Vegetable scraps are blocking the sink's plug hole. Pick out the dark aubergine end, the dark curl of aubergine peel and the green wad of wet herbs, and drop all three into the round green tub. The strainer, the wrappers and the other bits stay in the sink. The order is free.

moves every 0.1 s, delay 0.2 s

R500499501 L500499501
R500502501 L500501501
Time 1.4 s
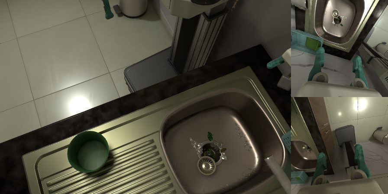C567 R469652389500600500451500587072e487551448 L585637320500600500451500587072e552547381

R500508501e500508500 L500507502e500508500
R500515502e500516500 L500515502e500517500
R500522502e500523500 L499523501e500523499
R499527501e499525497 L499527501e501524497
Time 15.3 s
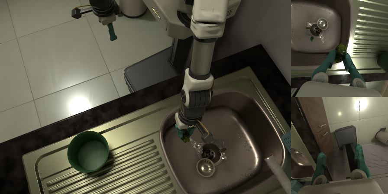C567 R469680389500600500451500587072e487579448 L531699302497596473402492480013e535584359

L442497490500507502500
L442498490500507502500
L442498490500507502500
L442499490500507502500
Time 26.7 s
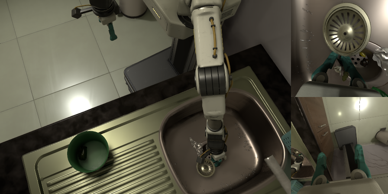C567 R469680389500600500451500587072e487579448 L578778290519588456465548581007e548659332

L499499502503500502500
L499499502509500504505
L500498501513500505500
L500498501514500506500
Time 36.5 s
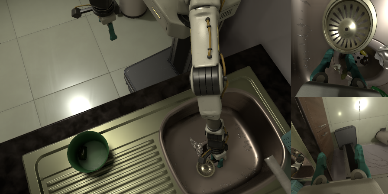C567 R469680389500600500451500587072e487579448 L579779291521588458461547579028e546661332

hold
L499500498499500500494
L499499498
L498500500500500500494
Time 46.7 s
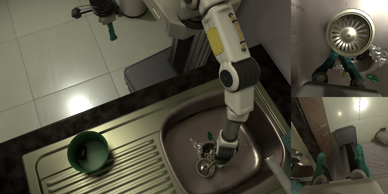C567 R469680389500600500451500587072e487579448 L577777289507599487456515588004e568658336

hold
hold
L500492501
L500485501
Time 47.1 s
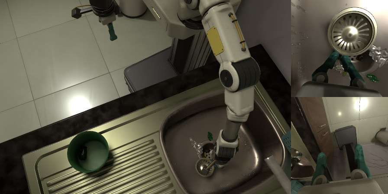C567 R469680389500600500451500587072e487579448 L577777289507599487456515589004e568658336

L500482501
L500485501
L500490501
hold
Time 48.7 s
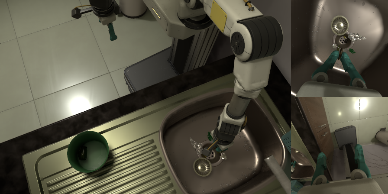C567 R469680389500600500451500587072e487579448 L570738301506598483456517588004e563616336

L470449509498500502500
L465452505496500503500
L458456501495500503500
L454460497495500503500
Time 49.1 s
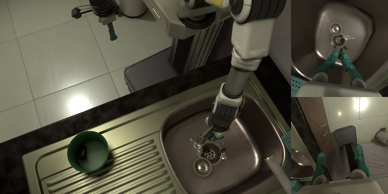C567 R469680389500600500451500587072e487579448 L560717305504598480454519587004e557597346

L449467494496500503500
L446473493497500504500
L443480492498500504500
L442486491500501504500
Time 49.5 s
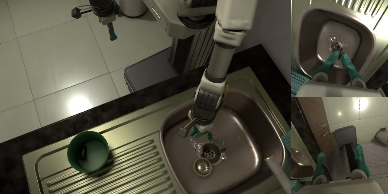C567 R469680389500600500451500587072e487579448 L541703304500597474453523585004e548586356

L440492491501501504500
L441495490501500504500
L440498490501500504500
L441498490501500504500
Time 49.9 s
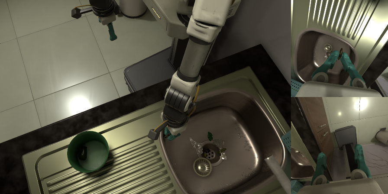C567 R469680389500600500451500587072e487579448 L518698300495596474453520586004e539585358

L440499490501501504500
L441498490501501504500
L441499490501500504500
L441499490501500504500
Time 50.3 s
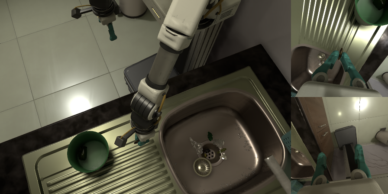C567 R469680389500600500451500587072e487579448 L495698296490597476452517586004e529589354

L443502491500500504500
L446506491500501504500
L456513493501500503500
L466519495502500501500
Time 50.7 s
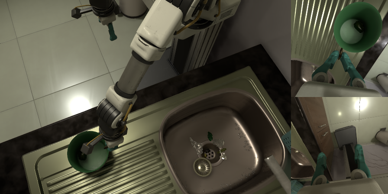C567 R469680389500600500451500587072e488579448 L471699292486596478451513586004e519597350

L475524497503500499500
L480527499503500499500
L484526499503500499500
L488522500502500499500
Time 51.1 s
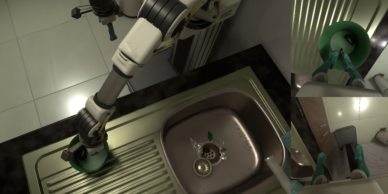C567 R469680389500600500451500587072e488579448 L458707290486597482451509587004e511609346

L494512500
hold
L501499501
hold
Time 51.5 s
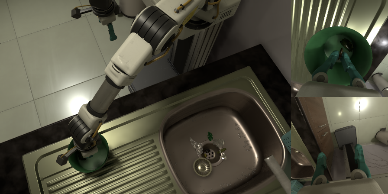C567 R469680389500600500451500587072e488579448 L453715289487598485451507587004e506619344

hold
L501499500500500500521
hold
hold
hold
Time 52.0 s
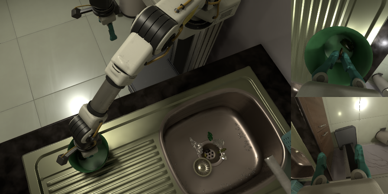C567 R469680389500600500451500587072e488579448 L453715289487598484451507587004e506620344

hold
hold
hold
hold
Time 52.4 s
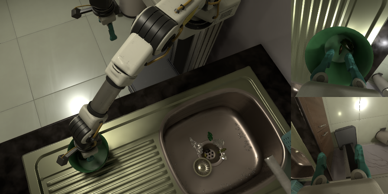C567 R469680389500600500451500587072e488579448 L454715289487598484451507587027e507620344

hold
hold
hold
hold
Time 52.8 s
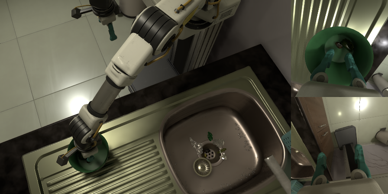C567 R469680389500600500451500587072e488579448 L454715289487598484451507587027e506620344

hold
hold
hold
L506488502498500501500
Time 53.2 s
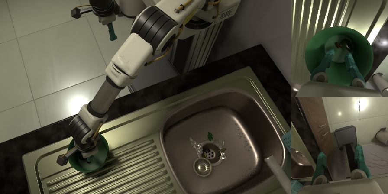C567 R469680389500600500451500587072e488579448 L454715289487598484451507587027e506620344

L514476503497500501500
L525464504496500502500
L534462505496499502520e527457509
L544468507496499501500
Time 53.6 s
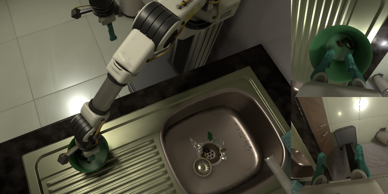C567 R469680389500600500451500587072e488579448 L456711289486597482451509587027e508614345

L552478509497499498500
L557489512499499497500
L558495512499499496500
L559499513499499496500
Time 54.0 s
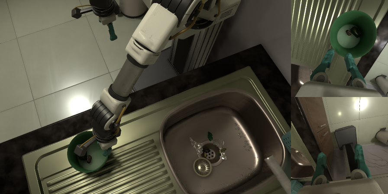C567 R469680389500600500451500587072e487579448 L472699291485596477450513586030e519598349

L559499513499500496500
L560499513500499496500
L560499512500499496500
L560500512499499496500
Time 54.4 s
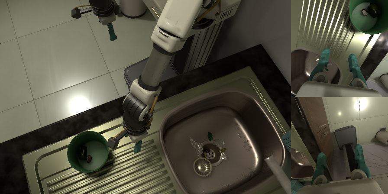C567 R469680389500600500451500587072e487579448 L494698296490596475450517585047e528590354

L559500512499500496500
L559503512499499496500
L558506512499499496500
L558512511500499497500
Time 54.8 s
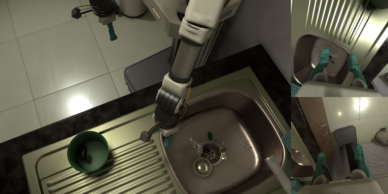C567 R469680389500600500451500587072e487579448 L518698300494596474450520584047e537585357

L556517510502499497500
L553524509504499497500
L550530508505499497500
L545536506505499497500
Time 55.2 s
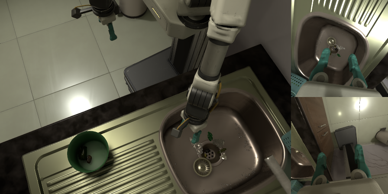C567 R469680389500600500451500587072e487579448 L540703304499597474450522584047e547585357

L541540503504499497500
L536544500502499496500
L532548497499499495500
L526551492494499493500
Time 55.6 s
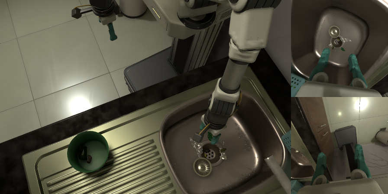C567 R469680389500600500451500587072e487579448 L558717305502598480450518585047e556594348

L522551489491499491500
L518552487489499490500
L516551485488499491500
L514550485489499491500
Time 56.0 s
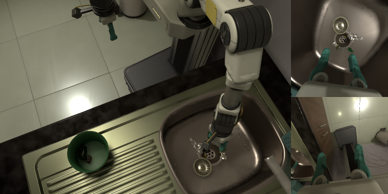C567 R469680389500600500451500587072e487579448 L570737303510597476450526583047e553612336

L512547486490499492500
L509537489492499493500
L506525492493499495500
L502512496
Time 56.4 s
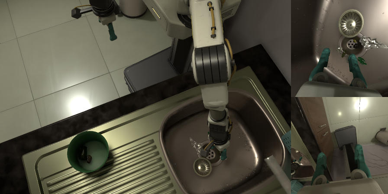C567 R469680389500600500451500587072e487579448 L576757297521591464453542578047e541637329

L500504498
hold
hold
hold
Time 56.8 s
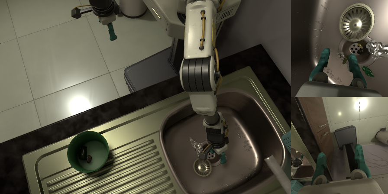C567 R469680389500600500451500587072e487579448 L578765295525588459455548575047e537647330

L498502504503500502461
L496507507508500505500
L495511510512499508500
L494513511515499510500
L493514512516499511500
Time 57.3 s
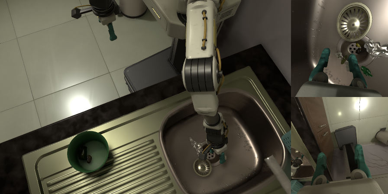C567 R469680389500600500451500587072e487579448 L577766296523590463453544577047e540647329

L493514512517500511500
L494513512516500511500
L495511511515500510500
L495510510511499508500
